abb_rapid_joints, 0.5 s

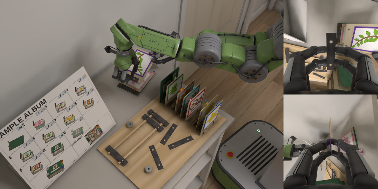R joints -43 42 -22 70 65 -28 114, 559 375 106, 43 88 -22, 11 -30 -95, 0, tips 19 -4 145, 18 6 146, -18 6 145, -18 -5 145. L joints 40 32 59 14 49 -133 119, 510 561 157, 0 0 -100, 35 -94 0, 16, tips 18 16 130, 18 -16 130, -18 -16 130, -18 17 130. Torso joints 685. Base. Camera -231 1064 1236, 47 -37 -80, -63 -78 -1
T_ROB_R: MoveAbsJ [-43.4,42.3,-22.4,69.9,64.6,-27.8,113.7], vmax, fine, tool0;
T_ROB_R: g_MoveTo 0.0;
T_ROB_R: Set_thumb [18.6,-4.5,145.4];
T_ROB_R: Set_index [18.4,6.3,145.6];
T_ROB_R: Set_middle [-18.4,6.4,145.5];
T_ROB_R: Set_ring [-18.4,-4.6,144.7];
T_ROB_L: MoveAbsJ [40.3,32.0,59.1,13.7,48.9,-132.7,119.0], vmax, fine, tool0;
T_ROB_L: g_MoveTo 16.2;
T_ROB_L: Set_thumb [18.4,16.2,130.2];
T_ROB_L: Set_index [18.4,-16.0,130.4];
T_ROB_L: Set_middle [-18.4,-15.8,130.1];
T_ROB_L: Set_ring [-18.4,16.5,130.0];
Set_torso [685.1];
Set_base [0.0,0.0,0.0];

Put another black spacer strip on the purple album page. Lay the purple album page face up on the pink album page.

T_ROB_R: MoveAbsJ [-43.8,42.8,-22.4,69.3,64.1,-26.9,114.4], vmax, fine, tool0;
T_ROB_R: Set_thumb [18.5,25.5,124.4];
T_ROB_R: Set_index [17.4,-36.7,109.6];
T_ROB_R: Set_middle [-18.4,-36.2,110.5];
T_ROB_R: Set_ring [-19.4,34.4,113.8];
T_ROB_L: g_MoveTo 1.6;
T_ROB_L: Set_thumb [18.4,11.7,127.7];
T_ROB_L: Set_index [18.4,-8.2,126.5];
T_ROB_L: Set_middle [-18.4,-8.9,126.4];
T_ROB_L: Set_ring [-18.4,9.2,126.6];
Set_base [0.1,0.1,0.0];
